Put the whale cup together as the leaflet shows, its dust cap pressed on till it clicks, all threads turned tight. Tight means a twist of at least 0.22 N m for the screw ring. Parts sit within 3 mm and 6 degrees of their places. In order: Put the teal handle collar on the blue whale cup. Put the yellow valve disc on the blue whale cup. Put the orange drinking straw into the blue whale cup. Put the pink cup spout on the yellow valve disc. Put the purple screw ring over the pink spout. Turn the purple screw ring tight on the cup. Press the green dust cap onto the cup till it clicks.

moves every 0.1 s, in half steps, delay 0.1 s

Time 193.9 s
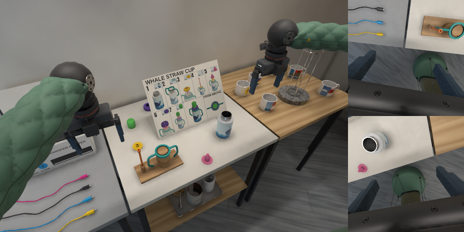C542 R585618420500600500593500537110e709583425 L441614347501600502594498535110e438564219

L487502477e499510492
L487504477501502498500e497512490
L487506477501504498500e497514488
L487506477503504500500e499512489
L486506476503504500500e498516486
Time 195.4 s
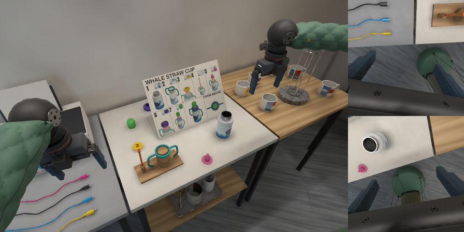C542 R585618420500600500593500537110e710583425 L430625332510599507597489520110e436585203

L497522490502512497500e485550503
L500522493504512498500e485554503
L504524495505514496500e484558508
L506522499504514495500e482558514
L508522503502514497500e480558520
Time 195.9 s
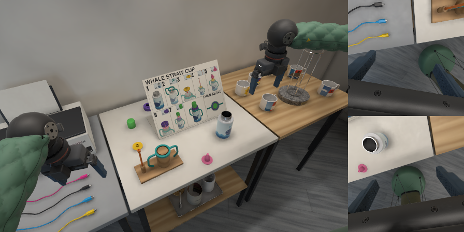C542 R585618420500600500593500537110e710583425 L430631331515598509598485508110e435595201

L508522506504516498500e481558518
L510522507504516498500e481558521
L511522511504518498500e480558525
L515518514504518498500e481554528
L517518518504518498500e480554533
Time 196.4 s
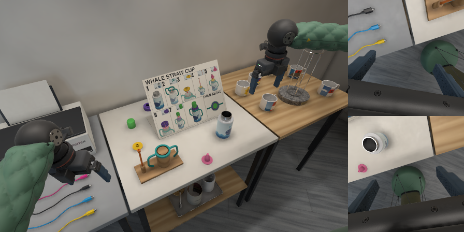C542 R585618420500600500593500537110e710583425 L432638334518598510598482493110e432606204

L520516520504520498500e479554537
L519516522503520500500
L520514523503520500500
L522510524503520500500
L523508526504520501500
